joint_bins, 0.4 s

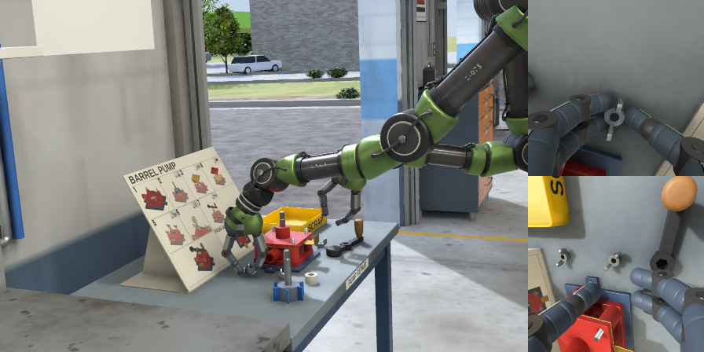R joints -12 -15 115 -36 -45 -140, 510 -204 91, 39 -11 -91, -88 25 -41, 27, tips 0 -23 145, 12 21 147, -12 21 147. L joints -21 38 42 -19 -43 -151, 707 12 20, 0 0 -100, 100 -1 0, 12, tips 0 16 145, 12 -12 146, -12 -14 146. Torso joints 731. Camera 406 1560 546, 16 -97 -19, -99 -15 -6

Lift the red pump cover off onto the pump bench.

128 128 128 128 128 128 55 128 128 128 128 128 128 128 128 128 127 116 165 135 103 117 91 128 139 129 128 115 128 128 116 128 128
